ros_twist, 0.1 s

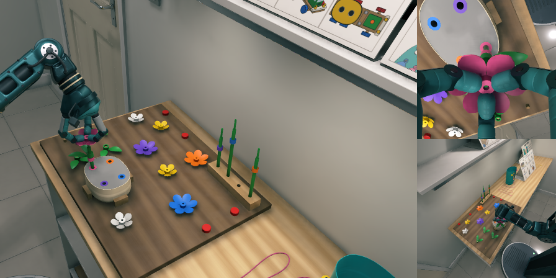R 371 -8 976, 3 -1 -100, -51 86 -2, 12, tips 0 -14 136, 13 7 136, -12 7 136. Base. Camera 119 -850 1634, 49 62 -61, 82 -58 7

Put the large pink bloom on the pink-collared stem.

twist: {linear: {x: 0.000, y: 0.000, z: -0.023}, angular: {x: 0.00, y: 0.00, z: 0.00}}
gripper: {position: 0.000}
thumb: {thumb_x: 0.000, thumb_y: 0.000, thumb_z: 0.000}
index: {index_x: 0.000, index_y: 0.000, index_z: 0.000}
middle: {middle_x: 0.000, middle_y: 0.000, middle_z: 0.000}
cmd_vel: {linear: {x: 0.000, y: 0.000}, angular: {z: 0.00}}
